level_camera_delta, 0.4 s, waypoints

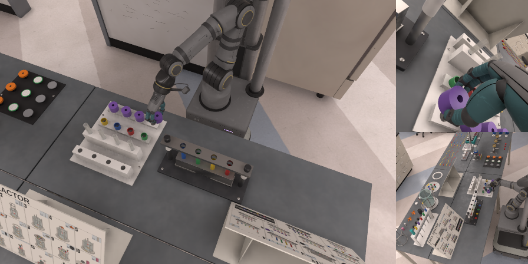R -140 902 589, -2 100 1, -63 -1 -77, 32, tips 13 15 104, 20 60 105, 5 60 105. Base. Camera 990, 2 86 50, 100 -2 0

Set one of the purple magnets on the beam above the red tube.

R585436447504481507485t501508499i499496499m500496500 B500500500
